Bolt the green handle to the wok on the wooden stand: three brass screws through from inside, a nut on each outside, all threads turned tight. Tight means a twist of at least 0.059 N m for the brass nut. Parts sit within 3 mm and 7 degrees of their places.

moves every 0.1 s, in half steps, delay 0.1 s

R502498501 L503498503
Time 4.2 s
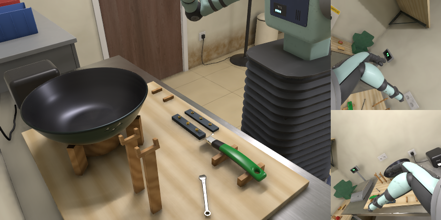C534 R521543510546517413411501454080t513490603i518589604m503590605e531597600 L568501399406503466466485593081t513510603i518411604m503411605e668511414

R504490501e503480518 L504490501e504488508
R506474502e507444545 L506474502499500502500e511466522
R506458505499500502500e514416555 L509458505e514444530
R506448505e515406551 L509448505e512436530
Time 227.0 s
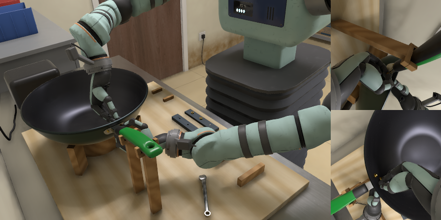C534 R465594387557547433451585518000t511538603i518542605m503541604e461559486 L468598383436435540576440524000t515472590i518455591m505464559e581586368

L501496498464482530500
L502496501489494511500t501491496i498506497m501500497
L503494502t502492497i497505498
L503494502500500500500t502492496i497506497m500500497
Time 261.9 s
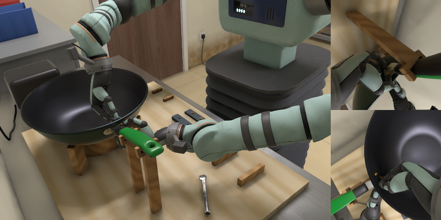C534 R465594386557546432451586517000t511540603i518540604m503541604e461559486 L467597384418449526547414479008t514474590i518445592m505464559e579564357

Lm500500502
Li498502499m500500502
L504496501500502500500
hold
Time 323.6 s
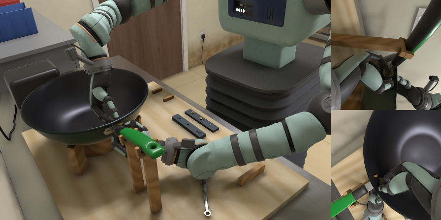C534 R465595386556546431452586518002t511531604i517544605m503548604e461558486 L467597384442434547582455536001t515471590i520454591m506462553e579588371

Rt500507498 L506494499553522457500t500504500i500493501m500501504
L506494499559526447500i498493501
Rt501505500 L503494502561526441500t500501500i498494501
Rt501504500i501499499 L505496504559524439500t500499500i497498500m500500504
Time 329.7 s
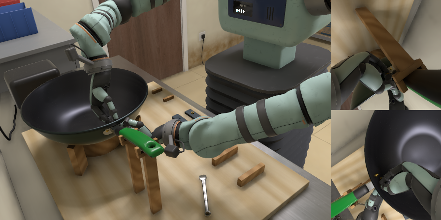C534 R465595386556546431452586519000t510538602i518545604m503548604e461558485 L467597383418451529544413477000t515472590i516455592m505464562e577561357

L502500497442476559500t501491496
L502500497441474558500i501507495m500500497
L502500497440472555500m500500497
L501500498453478542500
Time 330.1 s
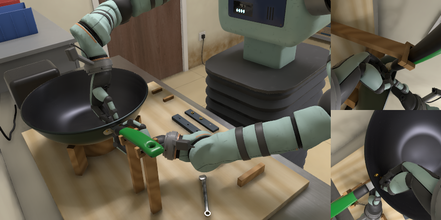C534 R465595386556546431452586519000t510538602i518544604m503548604e461558485 L467597383437435542577440522000t515470590i516454591m505464559e581583366

L503500500477488520500m500500497
hold
hold
Lt499493496m500500498
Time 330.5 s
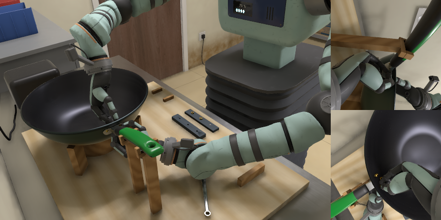C534 R465595386556546431452586519000t510538602i518544604m503548604e461559485 L467597383443434548582456537000t517470590i516454591m505463555e578588372

Lt499495497i501505497
L506496499t500499499i500501499m500500501
Lt500501500i500499500m500500501
L506496499t500502500i500499500
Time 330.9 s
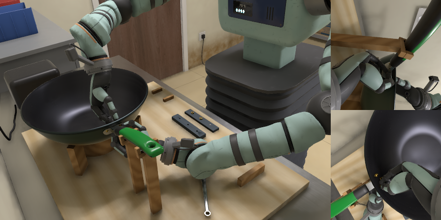C534 R465595386556546431452586519000t510538602i518544604m503548604e461559485 L467597383442434548582455536000t517470590i516454591m505464555e579589372

L506496499506504495500t500502500i500498500
L504494501532514474500t500503500i500497500
L503494502554524456500i499496500
L506496502559526447500t500501500
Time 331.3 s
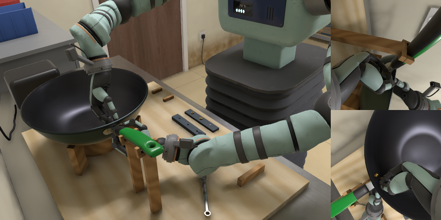C534 R465595386556546431452586519000t510538602i518544604m503548604e461559485 L467597383435435539574435516004t517473590i515450591m505463555e581583366

L506494502558524444500t499500500i499497500m500500502
L503494502558524441500t499500500m500500505
L504494501549520446500i500499500m500500505
L504494498524510468500t499500500m500500504
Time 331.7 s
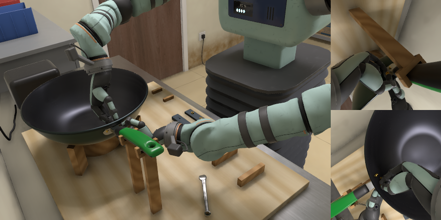C534 R465595386556546431452586519000t510538602i518544604m503548604e461559485 L467597383418450528544414476005t516473590i515448591m505464558e579567358

hold
Lm500500502
hold
L502498501t499497500i500504500
Lt499496500i500505500
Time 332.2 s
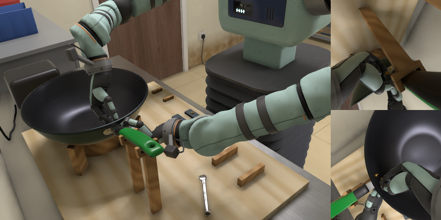C534 R465595386556546431452586519000t510538602i518544604m503548604e461558485 L467597383414456527536412470005t515473590i515447592m505464562e577558357

L502500501
Lt500497500i501505500
Lt500502500i500505500
Li500505500
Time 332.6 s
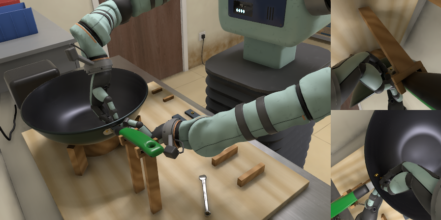C534 R465595386556546431452586519000t510538602i518544604m503548604e461558485 L467597383414456527536412470000t514471591i515452592m505464562e576558357

L500496503494498508500t500498499i500502499
L499496502473490532500t501495498i501502498m500500499
L500498500453482552500t501494498i501503497m500500498
L501498498443476557500t501494498i501504498m500500497
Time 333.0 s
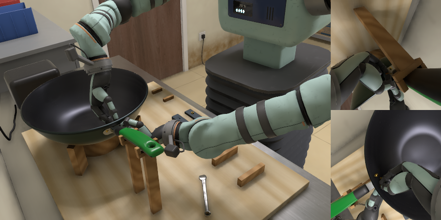C534 R465595386556546431452586519000t510538602i518544604m503548604e461558485 L467597383419450529546414479000t515472590i516454592m505464562e578565358

L500500497441474558500i500505498
L500500497439474557500t500494498i501506497m500500497e489580560
L501500498445476549500
L503500500469484527500
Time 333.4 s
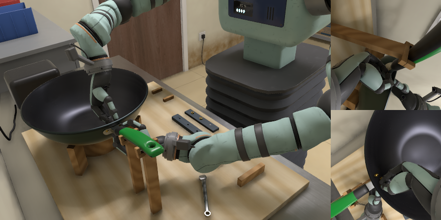C534 R465595386556546431452586519000t510538602i518544604m503548604e461558485 L467597383438434543578442524000t515470590i516455592m505464559e580585368

Lm500500498
Lt499495497i501505497m500499498
Lt499494497
Li501506497
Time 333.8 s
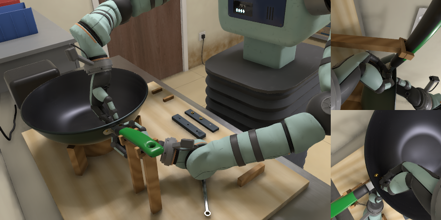C534 R465595386556546431452586519000t510538602i518544604m503548604e461558485 L467597383442434548582455536000t516470591i516455592m505463556e579589372

Lt499493496
L504494498t499492496i501508496m500500499
hold
Lt500490495i501509495
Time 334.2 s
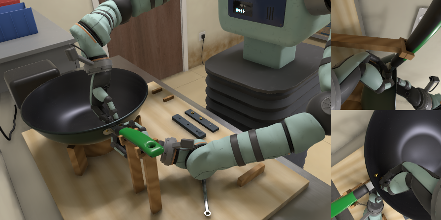C534 R465595386556546431452586519000t510538602i518544604m503548604e461558485 L467597383442434548582455536000t516470591i517454592m505463555e579589372

hold
Lm500499499
L504494498t500491495m500499498
Lt501492496i501507496m500500499
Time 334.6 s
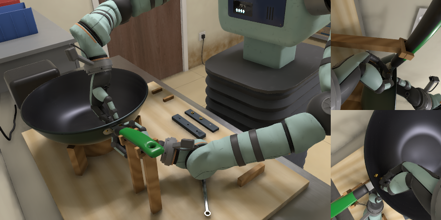C534 R465595386556546431452586519000t510537603i518544604m503548604e461558485 L467597383442434548582455536000t515470591i516455592m505462554e579589372

Lt500497499i500503499m500501500
L506494499t500501500i500499500m500501501
hold
L504494501503502500500t500502500i500498500m500500501
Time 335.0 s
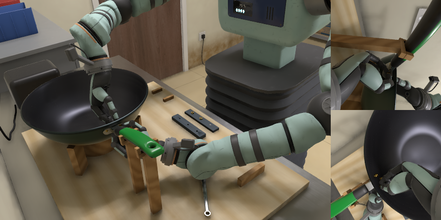C534 R465595386556546431452586518000t510537603i518544604m503548604e461558485 L467597383442434548582455536000t515470591i516454592m505463554e579589372

L504494501525510481500t500503500i500498500
L504494501549522459500t500505500i500494500m500500501
L506494502557526448500t500502500i499494500m500501504
L505496504558526444500i499494499m500500505
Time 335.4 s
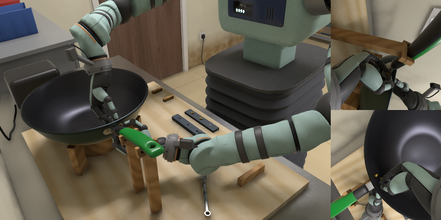C534 R465595386556546431452586519000t510538602i518544604m503548604e461558485 L467597383434435538573433514006t515474591i516450592m505463555e582581364

L503496502558524441500i499498499m500500505
L503494500552520442500i499500500m500500504
L504494498532512462500t500499499i500501500m500500503
L504496498511506486500i500501500
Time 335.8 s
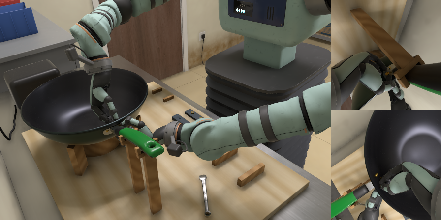C534 R465595386556546431452586519000t510538602i518544604m503548604e461558485 L467597383417452527542413475007t515474591i515446591m505463560e578563357

Li500501500
L502496501
hold
hold
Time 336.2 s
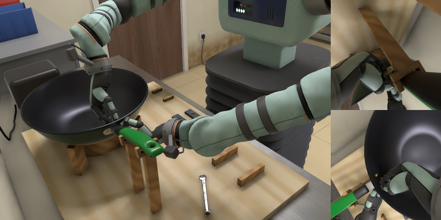C534 R465595386556546431452586519000t510538602i518544604m503548604e461558485 L467597383414456527536412469006t515474590i515447592m505463562e577558357

L502500501t500498500i501504500
L502502501t500497500i501505500
Lt500497500
Lt500497500i500505500
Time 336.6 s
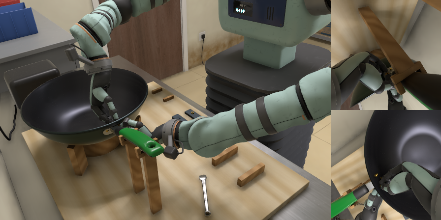C534 R465595386556546431452586519000t510538602i518544604m503548604e461558485 L467597383415456527536412470003t515472590i516451592m505463562e576558357

Lt500497500i500505500
L503498500496498505500t500502500i500505500
L500498503478490526500t500500499i500501499
L499498502455484549500t501496497i501504497m500500499
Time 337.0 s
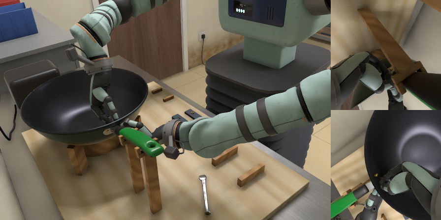C534 R465595386556546431452586519000t510538602i518544604m503548604e461558485 L467597383416453528540412474000t515471591i516455592m505463562e577559357

L500498497445478559500t501491496i502506496m500500497
L502498497442474559500t501491496i502507496
L502500497439472557500t501490496i501508495m500500497
L501500496443474552500i500509494m500500497
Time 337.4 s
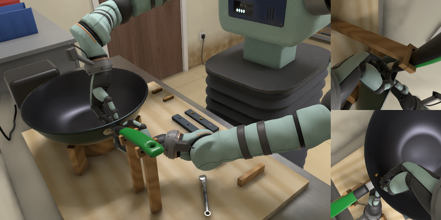C534 R465595386556546431452586519000t510538602i518544604m503548604e461558485 L467597383435435540574435516000t515470590i518454592m505463559e581581365

L502498497466484532500
L503498500t500493497i501507497m500500497
L503496500499498502500t500496498i501505498
Lm500500498
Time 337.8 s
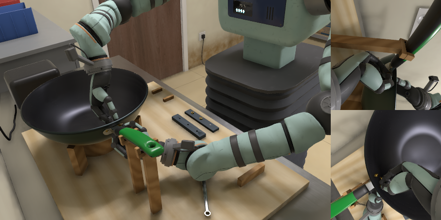C534 R465595386556546431452586519000t510538602i518544604m503548604e461558485 L467597383443433548582456536000t515471591i516454592m506463556e579589372

Lm500500498
Lt500495497i501505497m500499498
Lt500496498i501504498
Lt500499499i500501499m500500501
L504494501t500501500i500499500
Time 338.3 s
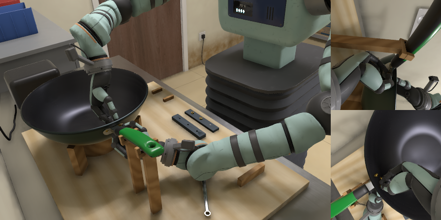C534 R465595386556546431452586519000t510538602i518544604m503548604e461558485 L467597383443433548582456536000t515471591i516454592m506462553e579589372

Lt500502500i500498500
L504496501506502495500t500503500i500498500
L504496501528512476500t500504500i500497500
L504494501551522456500t500504500i499496500
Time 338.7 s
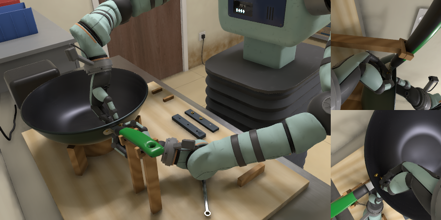C534 R465595386556546431452586519000t510538602i518544604m503548604e461558485 L467597383442433547582454535002t515472590i516452592m506463555e579589372

L504494501559526447500t500501500i499495500m500501502
L505494504558526444500i499497500m500500505
L503494502558524441500m500500505
L504496501550520445500t499499500m500500505
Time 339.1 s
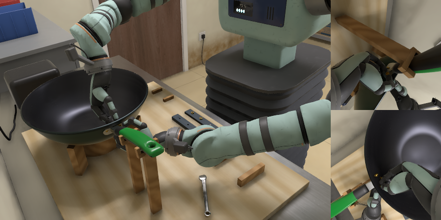C534 R465595386556546431452586519000t510538602i518544604m503548604e461558485 L467597383423444531555417488007t515474590i515447592m506464558e580568359

L504496498528512466500
hold
Lm500500501
hold
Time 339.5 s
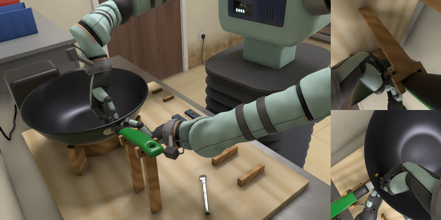C534 R465595386556546431452586519000t510538602i518544604m503548604e461558485 L467597383414456527536412469006t514474590i515447592m506464561e576558357

L503496500500500500500
Li500501500
Lt500496500i501505500
L502498501
Lt500496500i500505500
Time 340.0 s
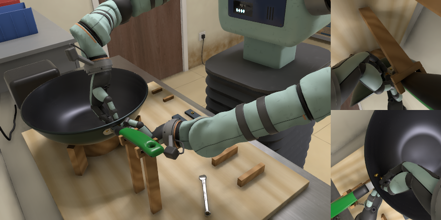C534 R465595386556546431452586519000t510538602i518544604m503548604e461558485 L467597383414456527536412469003t514472590i515450592m506464562e576558357

L502498501t500497500i500505500
Lt500502500i500505500
L502498501t500501499i500501499
L500498503485494516500t501497497i501503497m500500499
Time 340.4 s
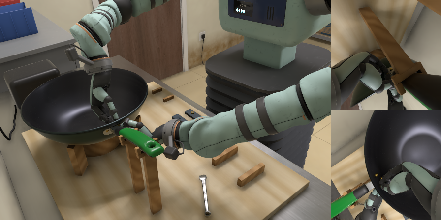C534 R465595386556546431452586519000t510538602i518544604m503548604e461558485 L467598383414456527536412469000t514472591i516454592m506464562e576558357

L499498502463486542500t501496498m500500498
L501498498447480555500t501495498i501503498m500500497
L501500498442476559500i500504499
L501500498441474558500t500494498i501505498m500500497
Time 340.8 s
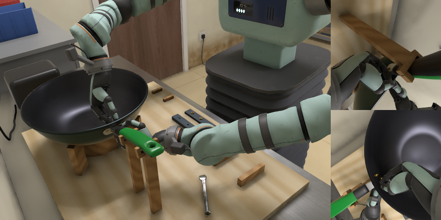C534 R465595386556546431452586519000t510538602i518544604m503548604e461558486 L467597383430438536568427505000t515471590i516454591m506464559e581579364

L501500498437472555500i501506498
L501498498454478540500t500493497i501506497m500500497
L503498500481490518500t500492496i501507496
L503496500496496505500t500493497m500500498
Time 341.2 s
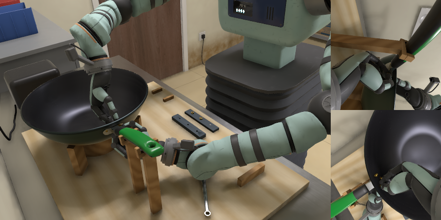C534 R465595386556546431452586519000t510538602i518544604m503548604e461558485 L467597383443434548582455535000t515471590i516454592m506464557e579588371

L503496500t500496498i501504498m500500498
Lm500499498
hold
Lt500498499i500502499m500499500
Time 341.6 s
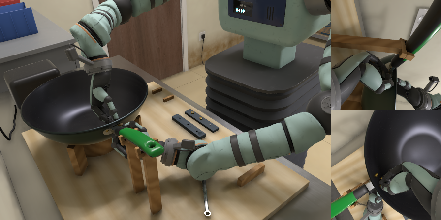C534 R465595386556546431452586519000t510538602i518544604m503548604e461558485 L467597383443433548582456536000t515471590i516454592m506463554e579589372

L504494501t499500500i499500500m500501501
Lt500501500i500499500
Lt500502500i500498500
L504496501515508487500t500503500i500497500
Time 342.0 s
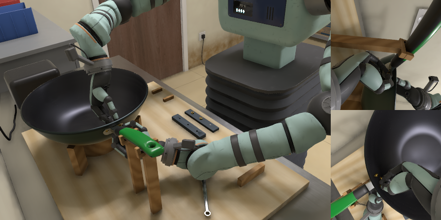C534 R465595386556546431452586519000t510538602i518544604m503548604e461558485 L467597383443433548582456536000t515471590i515453592m506464555e579589372

L504494501542520464500t500504500i499496500
L504494501558524451500t500502500i499495500m500500502
L506496502560524445500m500500505
L505496504557524443500i500498500m500500505
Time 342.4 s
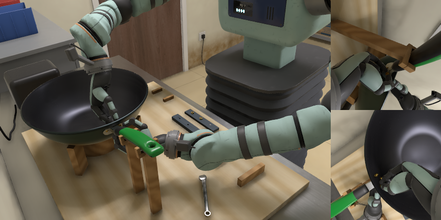C534 R465595386556546431452586519000t510538602i518544604m503548604e461558485 L467597383428439533564423500006t515474590i515448592m506464557e582577362

L503494502555524441500m500500505
L503494500540516455500
L502496497517506478500
hold
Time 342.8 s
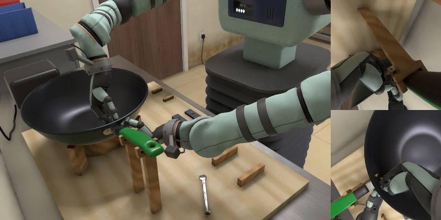C534 R465595386556546431452586519000t510538602i518544604m503548604e461558485 L467597383414456526536412470006t515474590i515447592m506464562e577558357

hold
hold
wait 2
L500496503
hold
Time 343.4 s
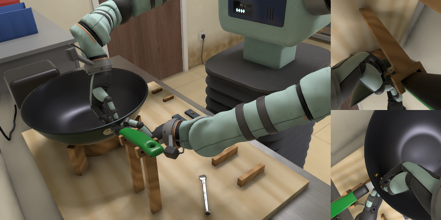C534 R465595386556546431452586519000t510538602i518544604m503548604e461558485 L467597383414456527536412470006t515474590i515447592m506464562e576558357

hold
L504498501i500501500
Lt500495500i501505500
L503500500
Li501505500
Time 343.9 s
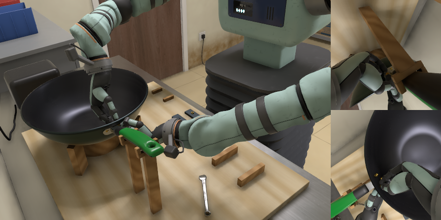C534 R465595386556546431452586519000t510538602i518544604m503548604e461558485 L467597383414456527536412470002t515471590i516451592m506464562e576558357

Lt500502500i500505500
Li500505500
L502498501496500505500t500500499i500501499
L500498503477492527500t500496499i500502498
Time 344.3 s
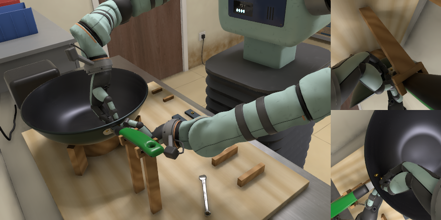C534 R465595386556546431452586519000t510538602i518544604m503548604e461558485 L467598383414456527536412470001t515473590i516455592m506464562e576558357

L500498500455484549500t500495499i500503498m500500498
L502498497445478559500m500500497e526620545
L501500498442474559500t500495498i501504498
L500500497439472557500t500494497i501505497m500500497
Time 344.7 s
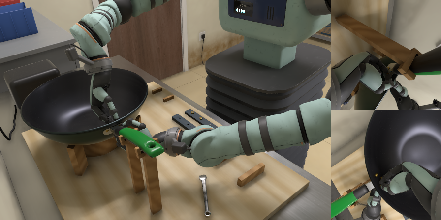C534 R465594386556546431452586519000t509538602i518544604m503548604e461558486 L467597383430438536567426504000t515471591i516455592m506464560e581576362

L501498498443474552500t501493497i501506497
L502498501466482532500m500500497
L502498501489492511500t501492496i501507496
Li502508496m500500498
